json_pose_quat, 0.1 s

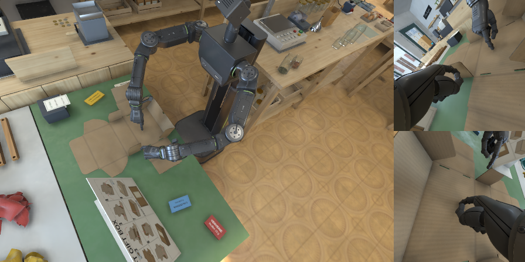R 574 -33 28, -18 -28 -94, 49 80 -34, 0, tips 28 66 79, 24 94 102, 4 34 53, -8 32 49, -18 31 46. L 642 192 48, 8 -16 -98, -62 77 -17, 0, tips 28 -65 80, 24 -92 102, 4 -34 54, -8 -31 49, -19 -32 46. Base. Camera 842 604 1036, -42 -34 -84, -79 59 16
{"right": {"position": [0.574, -0.033, 0.028], "rotation": [0.049, -0.269, -0.948, 0.164], "gripper": 0.000, "thumb": [0.028, 0.066, 0.079], "index": [0.024, 0.094, 0.102], "middle": [0.004, 0.034, 0.053], "ring": [-0.008, 0.032, 0.049], "little": [-0.018, 0.031, 0.046]}, "left": {"position": [0.642, 0.192, 0.048], "rotation": [0.010, -0.328, 0.940, -0.088], "gripper": 0.000, "thumb": [0.028, -0.065, 0.080], "index": [0.024, -0.092, 0.102], "middle": [0.004, -0.034, 0.054], "ring": [-0.008, -0.031, 0.049], "little": [-0.019, -0.032, 0.046]}, "base": [0.000, 0.000, 0.000]}

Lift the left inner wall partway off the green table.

{"right": {"position": [0.572, -0.037, 0.016], "rotation": [0.055, -0.267, -0.943, 0.192], "index": [0.024, 0.087, 0.104]}, "left": {"position": [0.613, 0.258, 0.045], "rotation": [0.021, -0.328, 0.942, -0.065], "middle": [0.005, -0.033, 0.054], "little": [-0.018, -0.031, 0.047]}}
